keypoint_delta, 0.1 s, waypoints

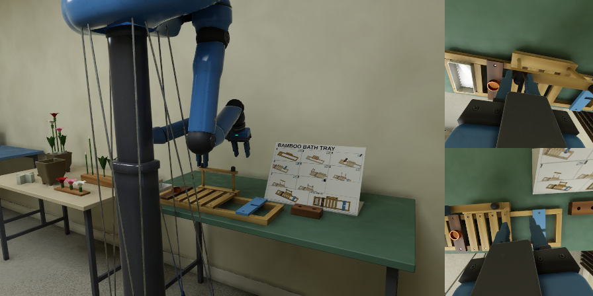R 83 262 1372, 15 94 31, 91 0 -42, 44. L -111 346 1548, 0 100 0, 86 0 -52, 29. Base. Camera 1306, 0 17 99, 100 2 0

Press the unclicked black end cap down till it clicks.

R501500501497500498498500500 L502499500473501516523500486 B500500500
